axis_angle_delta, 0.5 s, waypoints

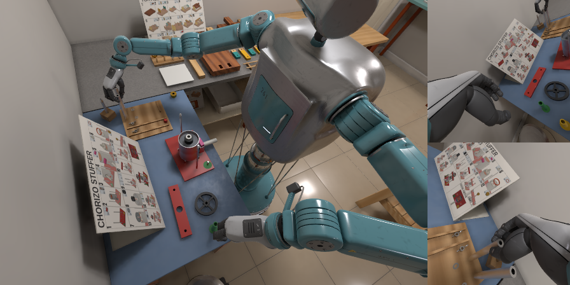R 630 -391 161, -1 0 -100, 86 51 0, 8, tips 16 35 123, 24 59 125, 6 58 124. L 449 329 301, 0 0 -100, -90 43 0, 35, tips 15 -22 124, 21 -72 125, 4 -72 125. Base. Camera 583 363 840, -31 -46 -83, -90 42 10

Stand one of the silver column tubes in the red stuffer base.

right position: -1.0 1.6 7.1; gripper: 0.0; thumb: 0.1 1.6 -0.5; index: -0.2 -0.9 -0.3; middle: 0.0 -0.7 -0.3
left position: 0.0 0.0 0.0; gripper: 3.5; thumb: 0.0 0.0 0.0; middle: 0.0 0.1 0.0
base: 0.0 0.0 0.0
